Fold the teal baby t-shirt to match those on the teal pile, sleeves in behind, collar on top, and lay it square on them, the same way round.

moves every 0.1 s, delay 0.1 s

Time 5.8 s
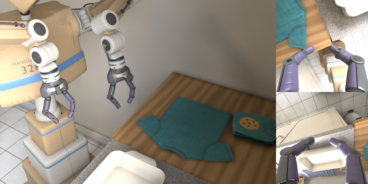C535 R431659436513598484579500561034t500475646i500525647e381571419 L484659457513598484421500439034t500526646i500475647e487576520

B509521525
B515535542
B519545555
B522552562
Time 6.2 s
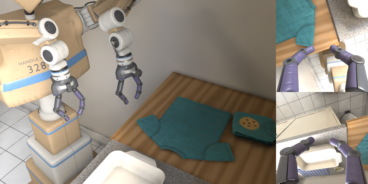C535 R453659447514598486572500570034t500475646i500525647e406571425 L504659474514598486428500430034t500526646i500475647e499576537

B523556566
B522554565
B520547558
B516537545
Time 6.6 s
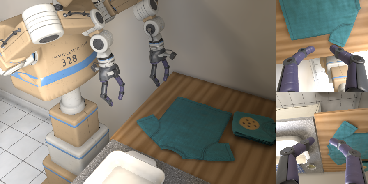C535 R484659468516598488559500581034t500475646i500525647e443571439 L529659503516598488441500419034t500526646i500475647e515576567

B511526531
B505512515
hold
hold
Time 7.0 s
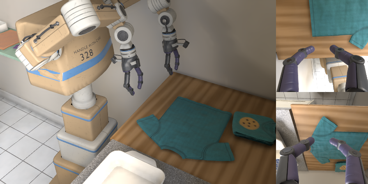C535 R495659479517598489553500585034t500475646i500525647e454571445 L538659517517598489447500415034t500526646i500475647e518576576

hold
hold
hold
hold
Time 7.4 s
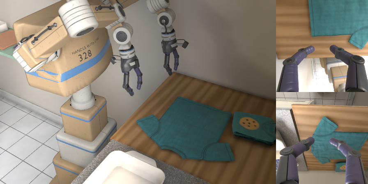C535 R495659479517598489553500585034t500475646i500525647e454571445 L538659517517598489447500415034t500526646i500475647e518576577

hold
hold
hold
R502507501499500498500 L500507501498500498500
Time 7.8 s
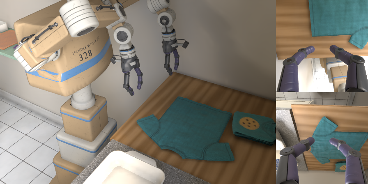C535 R495659479517598489553500585034t500475646i500525647e454571445 L538659517517598489447500415034t500526646i500475647e518576577

R505515502498500496500 L502515501497500495500
R505519502497500495500 L503519502497500494500
R505519502497500495500 L503519502496500494500
R505518502497499495500 L502518501496500494500
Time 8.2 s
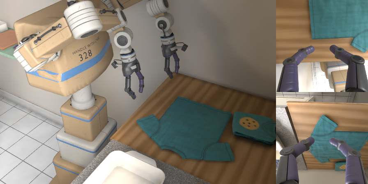C535 R498665479523596486553500585034t500475646i500525647e459575448 L539665517524596486447500415034t500526646i500475647e521580578

R505519502497499495500 L502519501496500494500
R505518502497500495500 L502518501496500494500
R505518501497500496500 L502518501496500494500
R506518502498500495500 L503519501497499494500
